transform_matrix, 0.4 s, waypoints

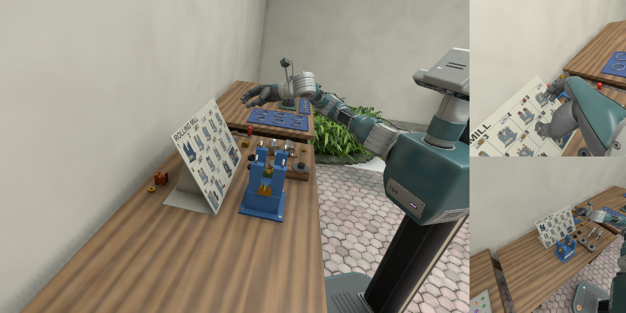R 481 -441 1053, 83 0 -56, 0 -100 -1, 52, tips 15 14 124, 24 80 125, 7 80 125, -10 40 66, -21 39 60. Base. Camera 778 490 1362, -24 -84 -49, -97 23 8
matrix: 0.556 0.002 0.831 0.481 -0.004 -1.000 0.005 -0.441 0.831 -0.006 -0.556 1.053; gripper: 0.052; thumb: 0.015 0.014 0.124; index: 0.024 0.080 0.125; middle: 0.007 0.080 0.125; ring: -0.010 0.040 0.066; little: -0.021 0.039 0.060
base: 0.000 0.000 0.000

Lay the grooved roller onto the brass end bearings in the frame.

matrix: 0.556 0.002 0.831 0.481 -0.003 -1.000 0.004 -0.440 0.831 -0.005 -0.556 1.053; index: 0.024 0.081 0.125; middle: 0.007 0.081 0.125
base: -0.005 -0.038 0.034
